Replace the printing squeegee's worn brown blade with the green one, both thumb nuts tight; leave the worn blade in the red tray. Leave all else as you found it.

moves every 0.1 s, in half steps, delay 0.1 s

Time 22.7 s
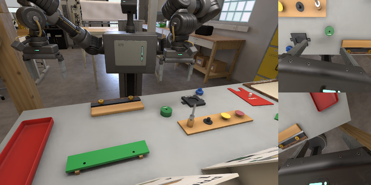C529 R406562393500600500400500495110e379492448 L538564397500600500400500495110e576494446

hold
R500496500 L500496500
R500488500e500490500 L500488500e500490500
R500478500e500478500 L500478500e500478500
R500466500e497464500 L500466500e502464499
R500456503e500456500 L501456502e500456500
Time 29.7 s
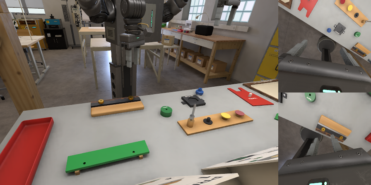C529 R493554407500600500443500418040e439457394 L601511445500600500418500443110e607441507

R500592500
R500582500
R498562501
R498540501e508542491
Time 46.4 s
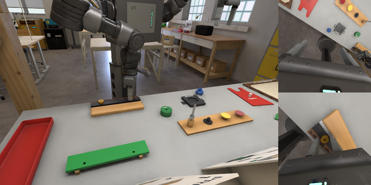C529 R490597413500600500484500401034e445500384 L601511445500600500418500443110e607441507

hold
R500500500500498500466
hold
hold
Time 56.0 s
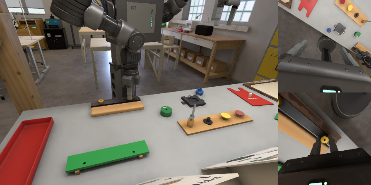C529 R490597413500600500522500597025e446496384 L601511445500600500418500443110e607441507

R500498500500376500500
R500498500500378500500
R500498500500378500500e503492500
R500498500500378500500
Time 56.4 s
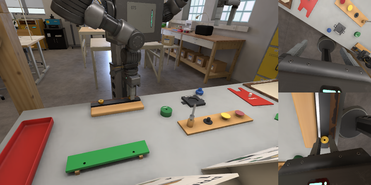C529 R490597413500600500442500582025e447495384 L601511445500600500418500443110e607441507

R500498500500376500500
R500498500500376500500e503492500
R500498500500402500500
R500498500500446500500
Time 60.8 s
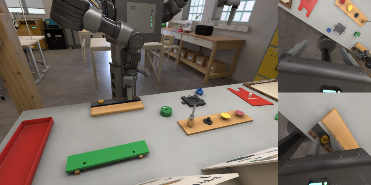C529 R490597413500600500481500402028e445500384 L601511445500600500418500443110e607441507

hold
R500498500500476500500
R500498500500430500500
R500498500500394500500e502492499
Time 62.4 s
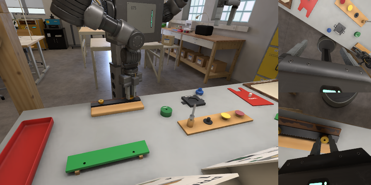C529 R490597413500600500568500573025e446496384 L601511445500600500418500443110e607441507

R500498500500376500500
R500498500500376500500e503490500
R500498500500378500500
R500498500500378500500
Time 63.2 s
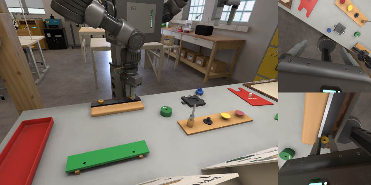C529 R490597413500600500421500561025e447494384 L601511445500600500418500443110e607441507

R500498500500376500500
R500496500500402500500
R498492501500448500500
R500482500500484500500
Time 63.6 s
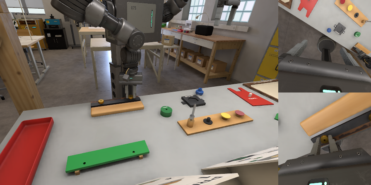C529 R490596413500600500400500491025e448493384 L601511445500600500418500443110e607441507

R500468500
R500458500
R500460500
R501472502
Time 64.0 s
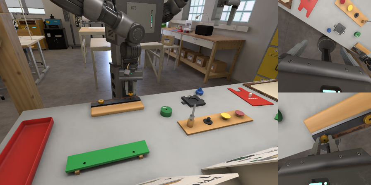C529 R490590413500600500401500489025e447489384 L601511445500600500418500443110e607441507

hold
R500496500
hold
hold
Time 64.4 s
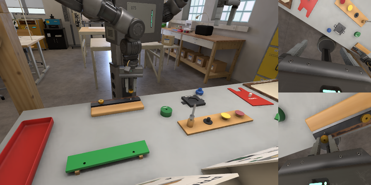C529 R490587413500600500401500489025e446486385 L601511445500600500418500443110e607441507

R503500500500514500500
R506500500500532500500
R517500501500566500500e517496501
R528500499500594500500e530496503
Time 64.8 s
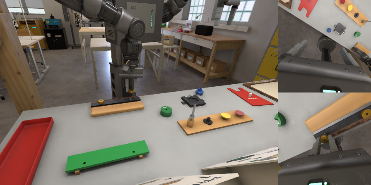C529 R491587413500600500400500503025e447487385 L601511445500600500418500443110e607441507

R544500501500614500500e545498506
R556498504500620500500
R565498507499622498500
R566498509499622498500
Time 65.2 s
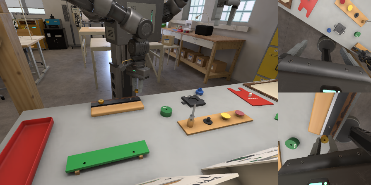C529 R500587413500600500431500572025e454486386 L601511445500600500418500443110e607441507

R562502510500622500500
R557504511500622500500e552516510
R545520511500616500500e546522510
R532540509499606498500
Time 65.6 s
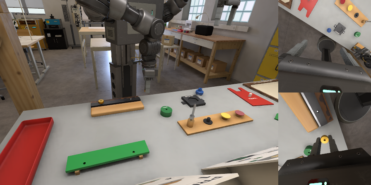C529 R512588415500600500506500600025e465489387 L601511445500600500418500443110e607441507

R517560504499574498500
R507570502500542500500
R500558500500516500500
R500538500500506500515
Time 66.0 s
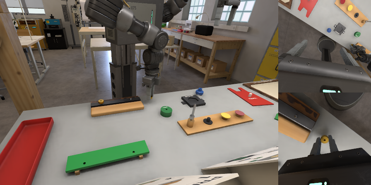C529 R515600416500600500548500587025e470498388 L601511445500600500418500443110e607441507

R500516500
hold
hold
hold
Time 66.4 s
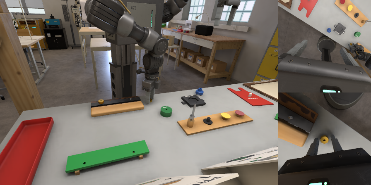C529 R515603416500600500550500587040e471502389 L601511445500600500418500443110e607441507

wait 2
R500484500
R500464500
R500436500500504500500
R497424500500516500500
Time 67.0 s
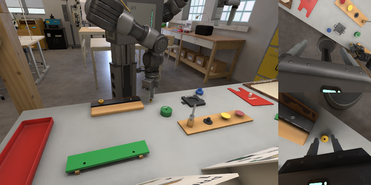C529 R515600416500600500550500587040e470500388 L601511445500600500418500443110e607441507

R489442494500546500500e480456496
R474472486500580500500
R456494474500606500500
R441500466500616500500
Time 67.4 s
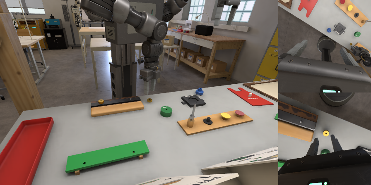C529 R513589414500600500572500569040e466492387 L601511446500600500418500443110e607441507

R427502463500622500500e419506486
R420500464500624500500
R417498469500624500500
R414498472500624500500
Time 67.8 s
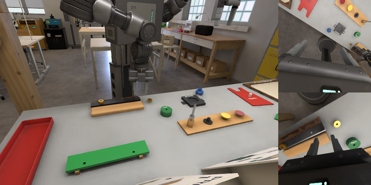C529 R500589407500600500600500496040e451494384 L601511445500600500418500443110e607441507

R414500477500622500500e403504502
R413502480501622502500e405504507
R413500486501622502500e403500511
R411500490500622500500e404506518
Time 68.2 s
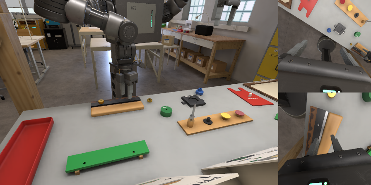C529 R483589403500600500563500422040e431495384 L601511445500600500418500443110e607441507

R411500496500622500500e401506523
R412500500500622500500e405504528
R419500505501622502500
R430500505501620502500
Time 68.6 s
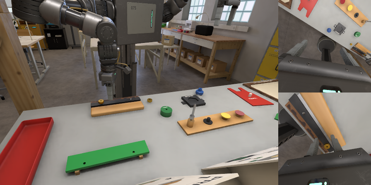C529 R466589401501600500485500401040e411496389 L601511445500600500418500443110e607441507

R451500505500606500500
R469500504500586500500
R484498503500554500500
R496500501501524502500
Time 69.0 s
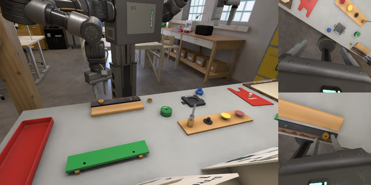C529 R455589402501600500423500436040e399498394 L600511445500600500418500443110e607441507

R500500500
hold
hold
hold
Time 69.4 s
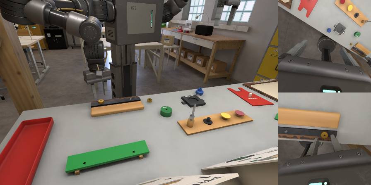C529 R454589402500600500417500445040e399498394 L601511445500600500418500443110e607441507

R500506500
R500514500
R501530502e507510496
R501540502e512514495
R500538500
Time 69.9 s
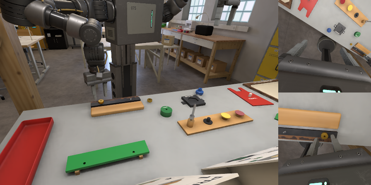C529 R454592402500600501417500444040e400499393 L601511445500600500418500443110e607441507

R500526500
R500512500
hold
hold
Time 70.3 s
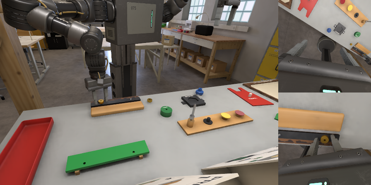C529 R454598402500600500417500444040e401501393 L601511445500600500418500443110e607441507

R500500500499500498460
hold
hold
hold
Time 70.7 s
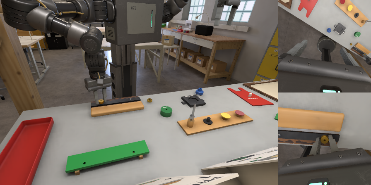C529 R454598402500600500417500444026e400501393 L601511445500600500418500443110e607441507

R500498500498494501500
R500498500498454501500
R500498500500410500500
R500498500500384500500e500496500
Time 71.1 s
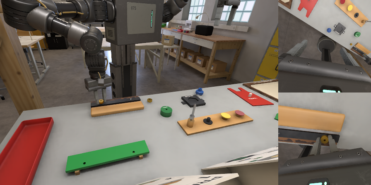C529 R454598402500600500423500436025e401502393 L601511445500600500418500443110e607441507

R500498500500378500500
R500498500500376500500
R500498500500378500500
R500498500500378500500e502494499
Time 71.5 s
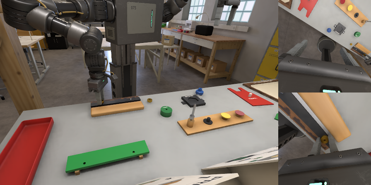C529 R454598402500600500493500400025e400501393 L601511445500600500418500443110e607441507

R501498502500376500500
R500498503500376500500
R500498503500376500500
R500498500500376500500e499496498
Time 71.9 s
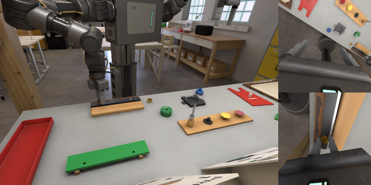C529 R454598402500600500569500428025e401501393 L601511445500600500418500443110e607441507

R500498500500376500500
R500498500500378500500
R500498500500376500500e502496499
R500498500500376500500
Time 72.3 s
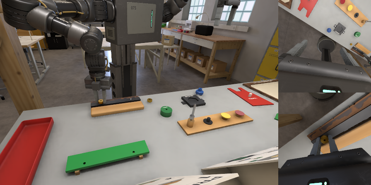C529 R454598402500600500600500503025e401501393 L601511445500600500418500443110e607441507

R500498500500376500500
R500498500500378500500
R500498500500378500500e502494499
R498498501500378500500
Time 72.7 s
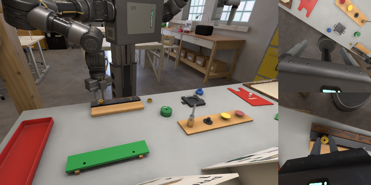C529 R454598402500600500565500576025e401501393 L601511445500600500418500443110e607441507

R500498500500378500500
R500498500500378500500
R500498500500376500500e499496498
R500498503500376500500
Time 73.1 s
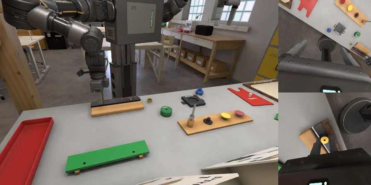C529 R454598402500600500487500599025e401501393 L601511445500600500418500443110e607441507

R500498503500376500500
R500498500500376500500e499494498
R500498500500384500500
R500498500500424500500
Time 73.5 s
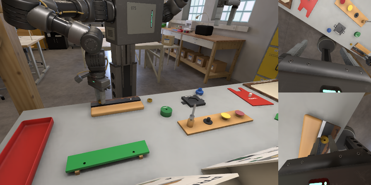C529 R454598402500600500417500556025e401500393 L601511445500600500418500443110e607441507

hold
R500498500500494500500
hold
hold
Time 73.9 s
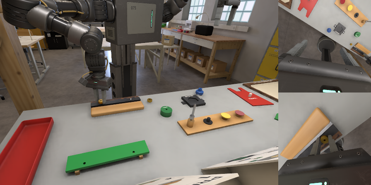C529 R454597402500600500403500526025e402500393 L601511445500600500418500443110e607441507

R498498501500500500514
R498498501500500500509
hold
R501498502
R501500502500524500500
